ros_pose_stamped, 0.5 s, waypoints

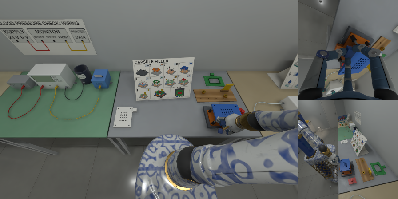R 282 -280 118, 34 -8 -94, 93 -7 35, 21, tips 0 -13 143, 20 8 146, -19 9 146. Base. Head 0 55. Camera 12 151 751, 57 0 -82, 0 -100 0
pose: {position: {x: 0.2816, y: -0.2796, z: 0.1175}, orientation: {x: 0.726, y: 0.665, z: 0.102, w: 0.147}}
gripper: {position: 0.0210}
thumb: {thumb_x: 0.0000, thumb_y: -0.0130, thumb_z: 0.1432}
index: {index_x: 0.0201, index_y: 0.0082, index_z: 0.1455}
middle: {middle_x: -0.0188, middle_y: 0.0090, middle_z: 0.1460}
base: {forward: 0.0000, left: 0.0000, turn_left: 0.000}
head: {pan: -0.002, tilt: 0.960}

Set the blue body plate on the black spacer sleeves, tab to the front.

pose: {position: {x: 0.2814, y: -0.2802, z: 0.1120}, orientation: {x: 0.732, y: 0.658, z: 0.103, w: 0.145}}
gripper: {position: 0.0057}
thumb: {thumb_x: 0.0000, thumb_y: -0.0015, thumb_z: 0.1377}
index: {index_x: -0.0219, index_y: -0.0064, index_z: 0.1125}
middle: {middle_x: 0.0232, middle_y: -0.0059, middle_z: 0.1091}
base: {forward: -0.0001, left: -0.0001, turn_left: 0.000}
